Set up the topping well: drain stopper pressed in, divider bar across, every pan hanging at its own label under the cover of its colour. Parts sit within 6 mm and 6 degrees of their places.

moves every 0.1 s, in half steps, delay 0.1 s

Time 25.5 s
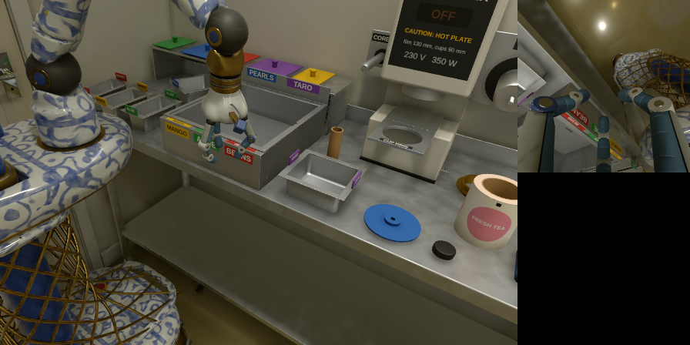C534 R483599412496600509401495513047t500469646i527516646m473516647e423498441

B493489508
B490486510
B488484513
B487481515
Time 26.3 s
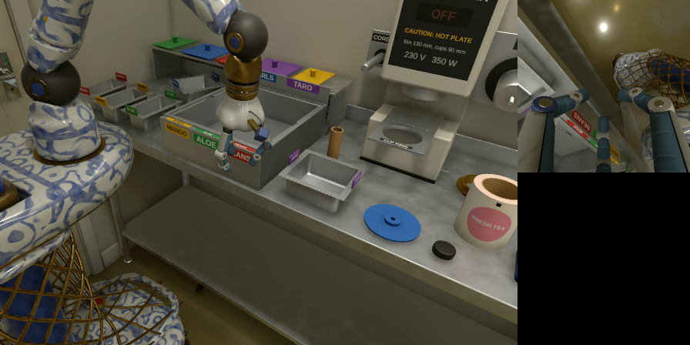C534 R492599403495600509400495505047t500469646i527516646m473516647e429498430

B479469524
B478467525
B477466526
B476464527
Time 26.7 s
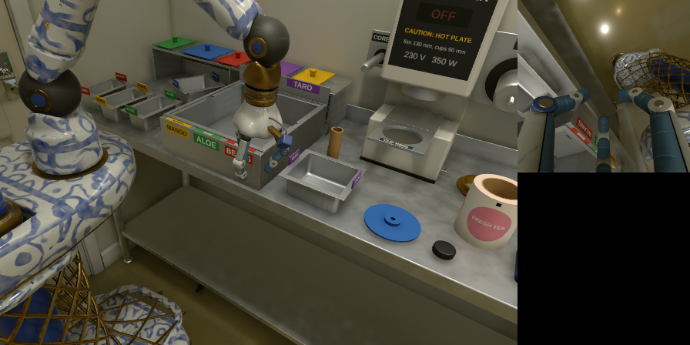C534 R500599397495600508400495498047t500469646i527516646m473516647e435498418

B475463528
B474462529
B474462529
B474461529
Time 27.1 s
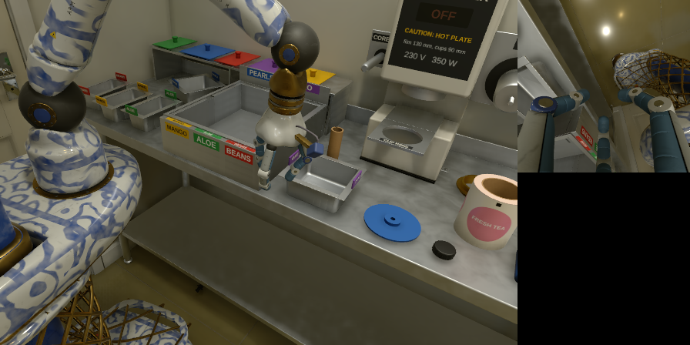C534 R511599390494600508401495489047t500469646i527516646m473516647e444498406

B474461529
B474461530
B474461529
B474462529
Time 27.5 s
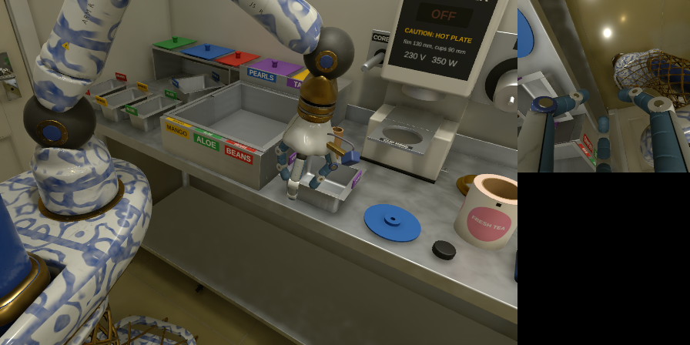C534 R522599383493600507402495481047t500469646i527516646m473516647e454498394

B475463528
B476464527
B477465526
B478467525
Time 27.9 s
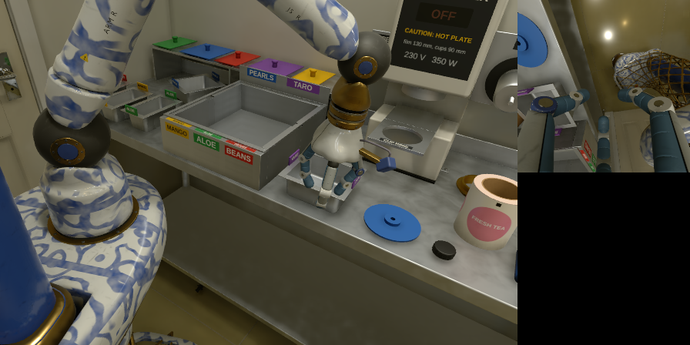C534 R534599378493600507404495473047t500469646i527516646m473516647e466498383

B479469523
B480472522
B482474520
B483476519
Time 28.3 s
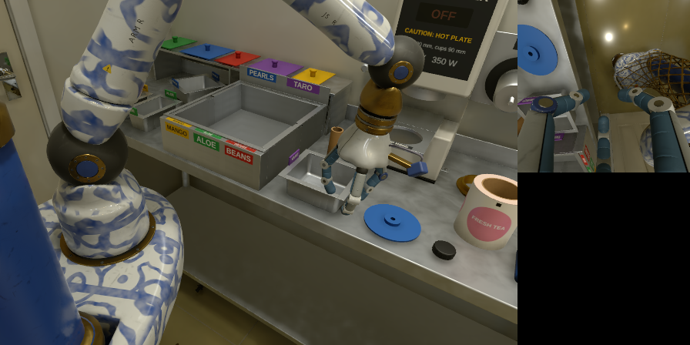C534 R544599375492600506406495466047t500469646i527516646m473516647e475498374

B485478516
B487481514
B489484512
B490487511
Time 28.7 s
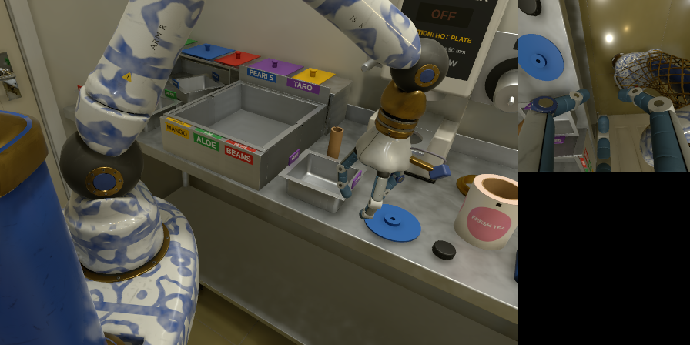C534 R551599373492600506408495462047t500469646i527516646m473516647e483498369

B493489508
B495492505
B497496503
hold
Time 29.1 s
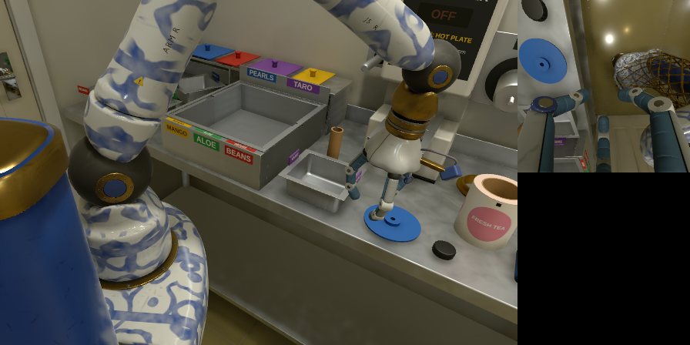C534 R554599372492600506409495460047t500469646i527516646m473516647e487498366

hold
hold
hold
hold
R488486510501488498500
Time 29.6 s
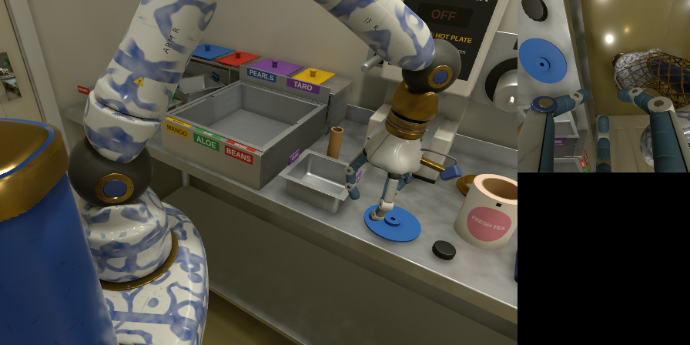C534 R554599372492600506409495459047t500469646i527516646m473516647e487498366

R475472523504474497500
R458456534505460496500
R446442544505448494500
R439434549508440493500
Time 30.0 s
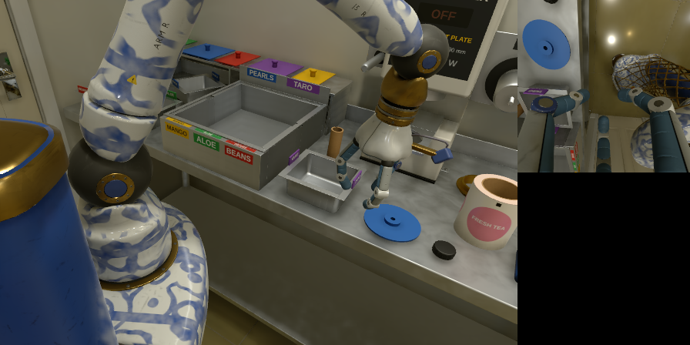C534 R549593376493600506417498444047t500469646i527516646m473516647e480495364

R438432551508436493500
R437432553506436492500
R439432554506436492500
R436430555506436492500
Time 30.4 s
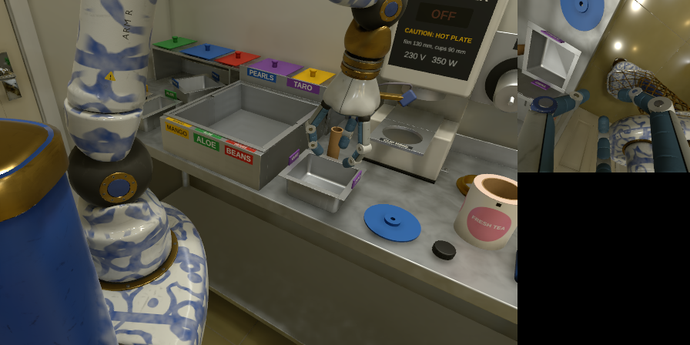C534 R536579387496600508451506413047t500469646i527516646m473516647e464490360

R436432555505436494500
R436438555505436491500
R437448557505436489500
R434464563506438488500
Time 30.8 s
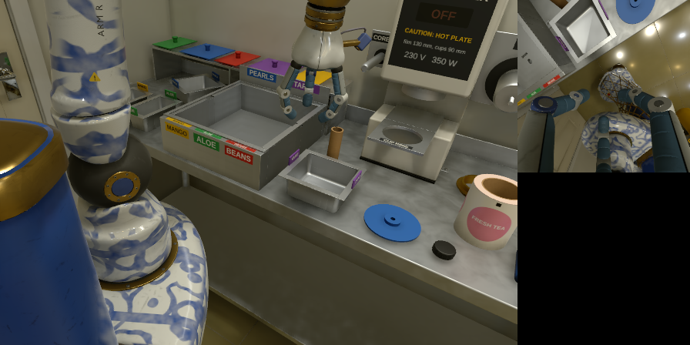C534 R522565399499599511497511401047t500469646i527516646m473516647e452488354

R431484568506438485500
R431510573505442482500
R435530574506444480500
R436544573506448480500
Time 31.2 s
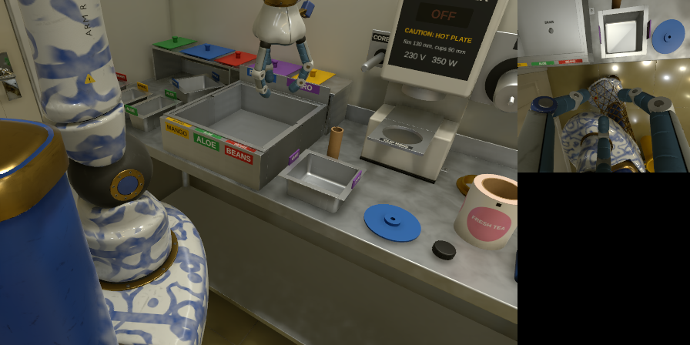C534 R508561414505599514543511410047t500469646i527516646m473516647e445488350

R434552567506450480500
R428556557506450480500
R422556550504450479500
R416554540504448479500
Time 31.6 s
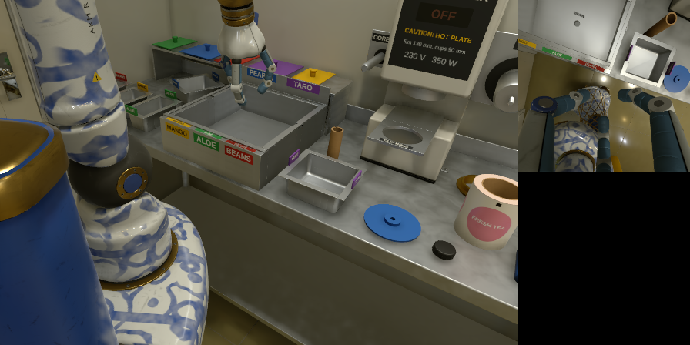C534 R493572428513597521575504434047t500469646i527516646m473516647e443488349

R410552530504446479500
R406548521504446479500
R404546516502448479500
R403546513500448478500
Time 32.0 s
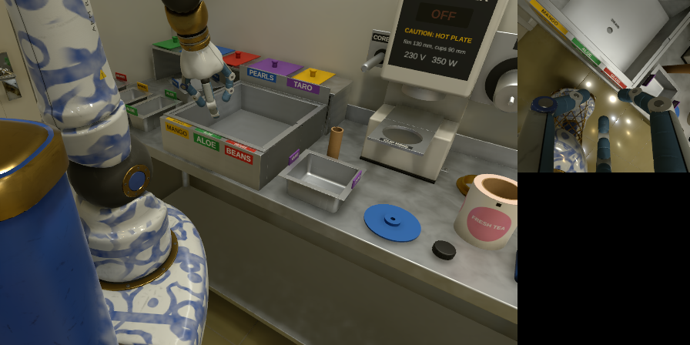C534 R474583436519594529594491468047t500469646i527516646m473516647e441488347

R403546513500446478500
R403546513500448478500
R406546512499450475500
R404548511498448474500
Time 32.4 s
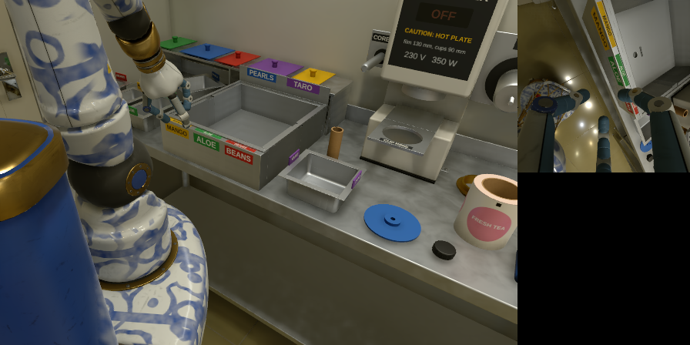C534 R453592439523590537596473506047t500469646i527516646m473516647e441488349

R403548513498448474500
R404546516498450474500
R406548517499450472500e547528644
R406554517498450470500e524548659
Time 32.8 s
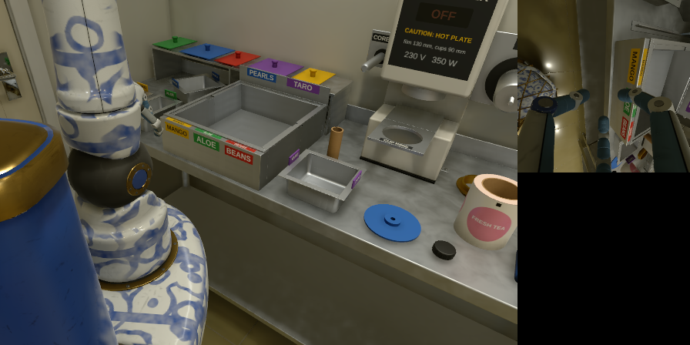C534 R433602441526586544580455541047t500469646i527516646m473516647e447489367

R409558516499452468500e485564652
R415566512498454465500e453576635
R422574512498456465500
R429580511495460466500
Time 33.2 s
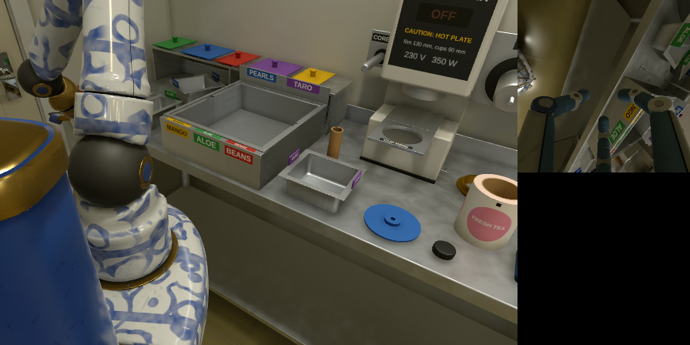C534 R413615445529580552547441565047t500469646i527516646m473516647e445502400

R436586510495462466500
R444592509495464466500
R451596508495466466500
R460598508495470466500e421602536
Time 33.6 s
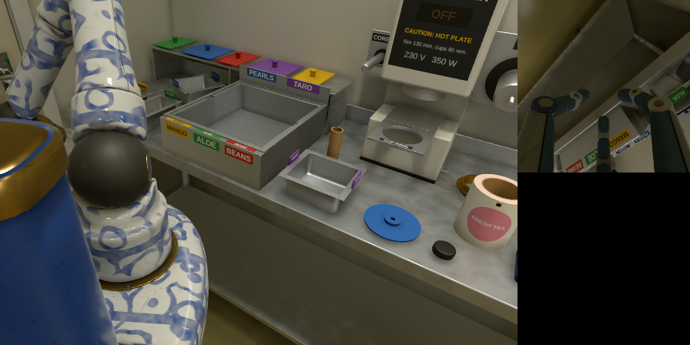C534 R398634447533574558511436576047t500469646i527516646m473516647e426522417

R467600508494472468500e426606525
R472604506493474470500e432604514
R477604506493476470500e436606505
R478604507493478470500
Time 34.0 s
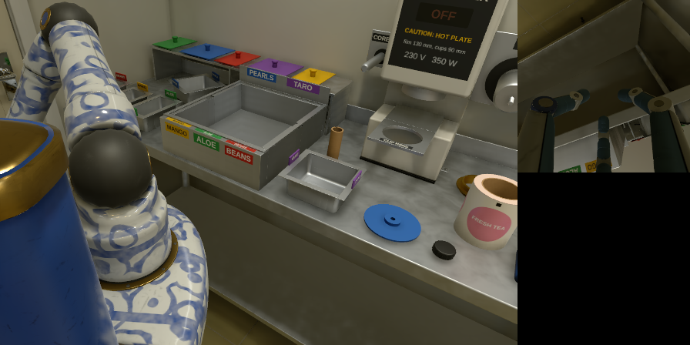C534 R390655449538568563479440577047t500469646i527516646m473516647e409545423

R478604507493478470500
R478602507492480471500
R480592508491482473500
R487570507493486478500
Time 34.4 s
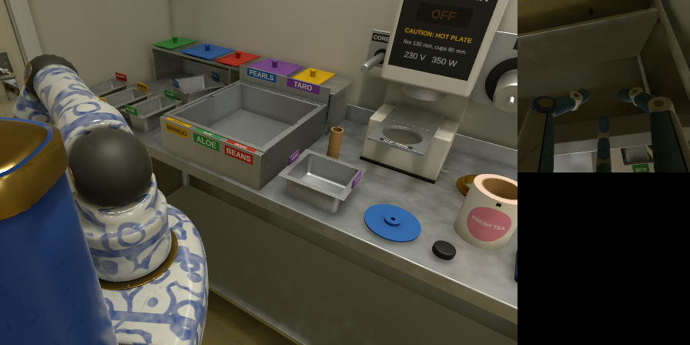C534 R385678450543561566454451574047t500469646i527516646m473516647e397569420

R491544504496490487500
R496522503
hold
hold
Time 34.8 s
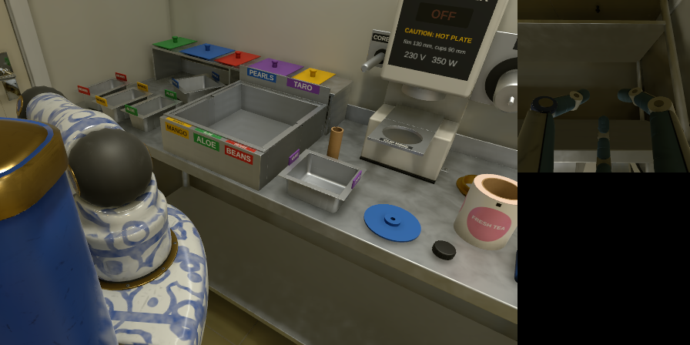C534 R383689451545558568443460572047t500469646i527516646m473516647e392581415

hold
hold
hold
R502502501e504506505
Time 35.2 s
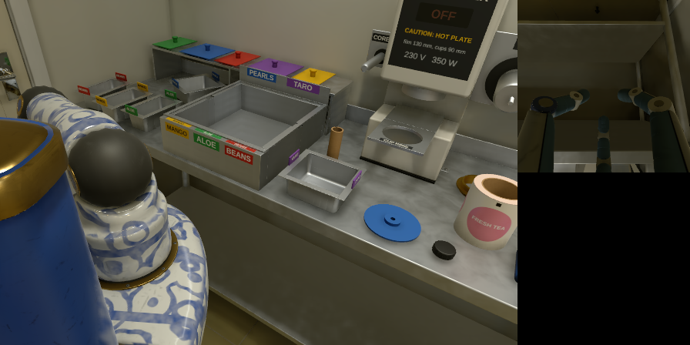C534 R383689451545558568444460572047t500469646i527516646m473516647e392581416

R500508500e506514505
R500516500e502518501
R500522500e498522499
R500528500e500530500
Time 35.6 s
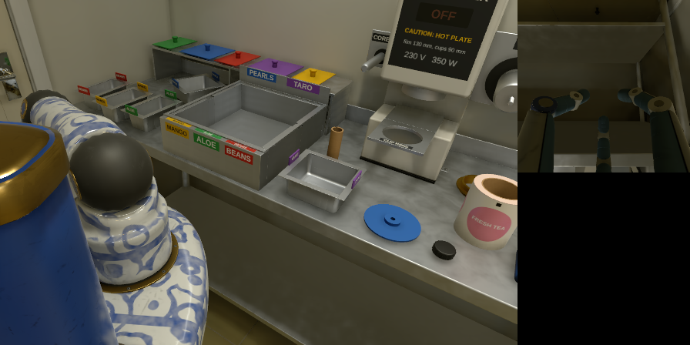C534 R383691451545558568444460572047t500469646i527516646m473516647e393583416

R500534500e500534500
R502540501e498540499
R500546500e498546499
R500550500e498550499
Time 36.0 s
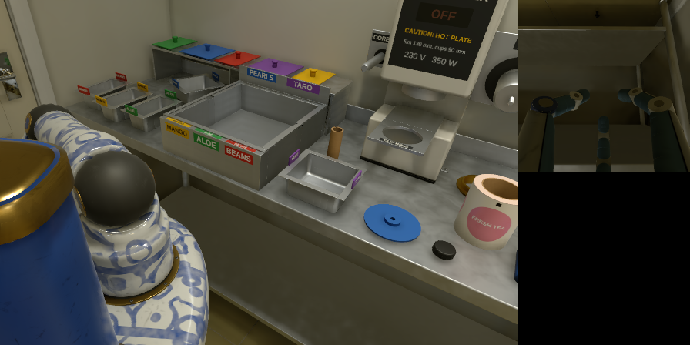C534 R383700451545558568444460572047t500469646i527516646m473516647e393590416

R500550500e500552500
R500550500e500550500
R500548500e500548500
R500544500e500544500
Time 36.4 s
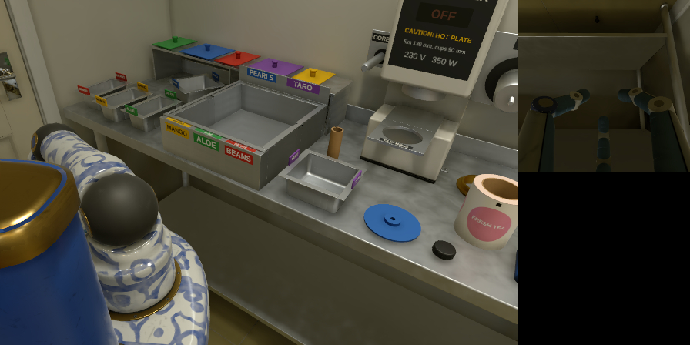C534 R383711451545558568444460572047t500469646i527516646m473516647e393601416

R500542500e500542500
R500542500e500542500
R501542498e500544500
R500540500e500540500
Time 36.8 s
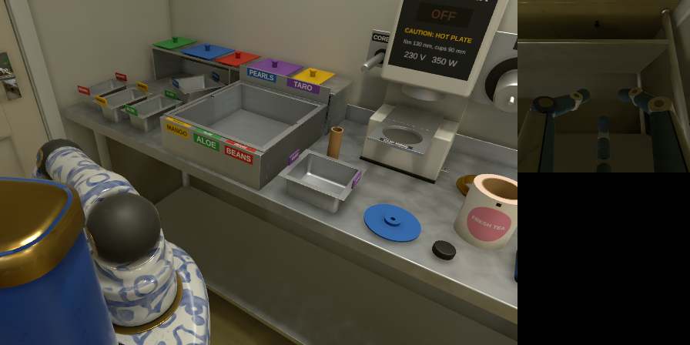C534 R383720451545558568444460572047t500469646i527516646m473516647e393611416

R500538500e500540500
R500534500e500536500
R500532500e500532500
R500534500e500534500
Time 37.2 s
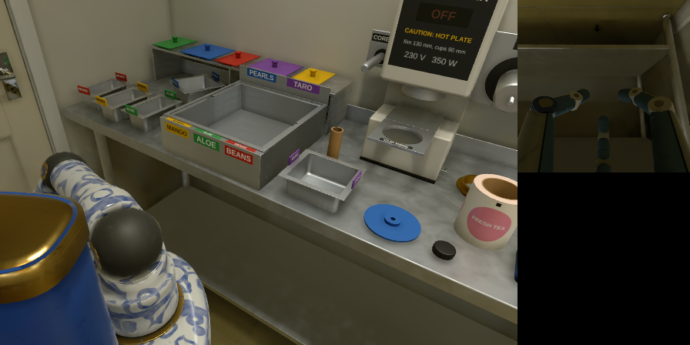C534 R383728451545558568444460572047t500469646i527516646m473516647e393619416

R500534500e500534500
R500532500e500532500
R500534500e500534500
R500534500e500536500
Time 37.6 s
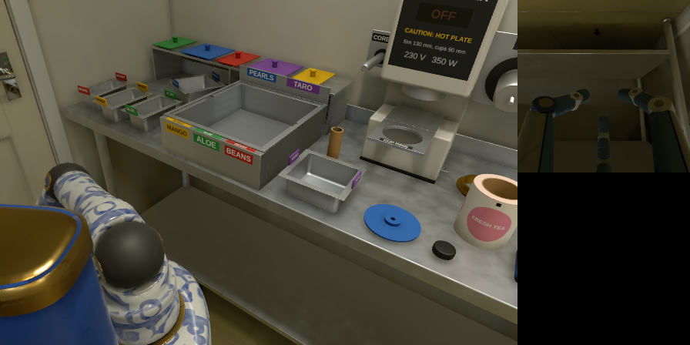C534 R383735451545558568444460572047t500469646i527516646m473516647e393627416

R500532500e500534500
R500532500e500532500
R500532500e500532500
R500530500e499530502
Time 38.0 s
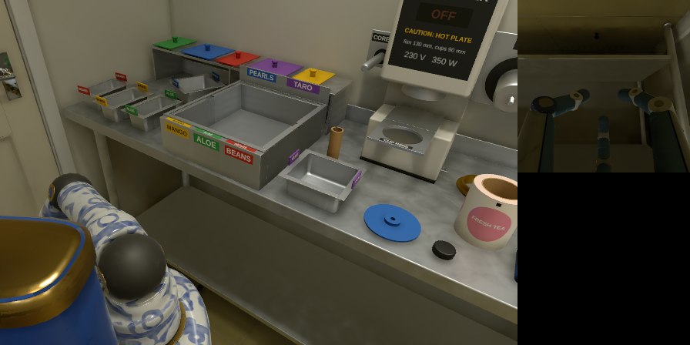C534 R383743451545558568444460572047t500469646i527516646m473516647e393634416

R502538501e500538500
R500538500e500538500
R500536500e500538500
R500532500e501534503
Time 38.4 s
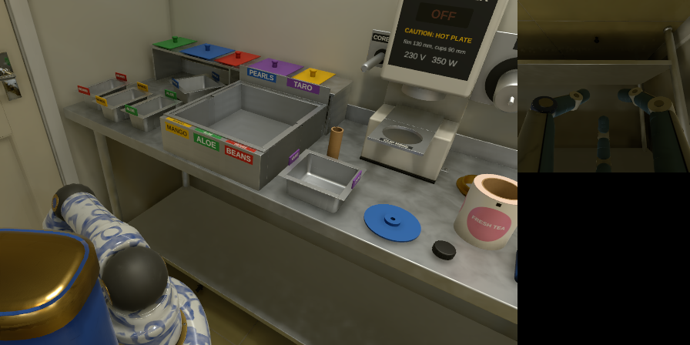C534 R383750451545558568444459572047t500469646i527516646m473516647e393642416

R500542500e500542500
R501542498e498544499
R501542498e498542499
R500540500e500542500
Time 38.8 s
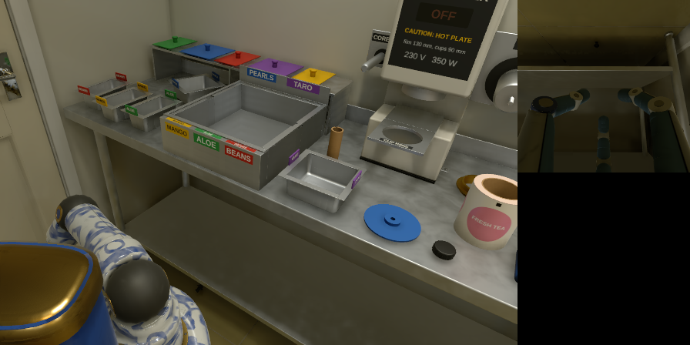C534 R383759451545558568444459572047t500469646i527516646m473516647e393650416

R500538500e500540500
R500534500e500536500
R500534500e500534500
R500534500e500536500
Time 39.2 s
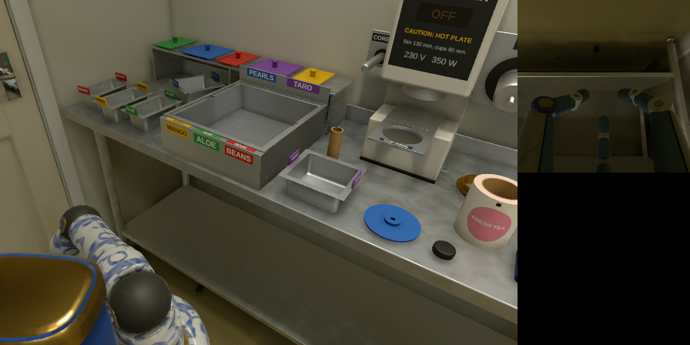C534 R383767451545558568444460572047t500469646i527516646m473516647e393658416

R500532500e500534500
R500530500e500530500
R500532500e500532500
R500532500e500532500
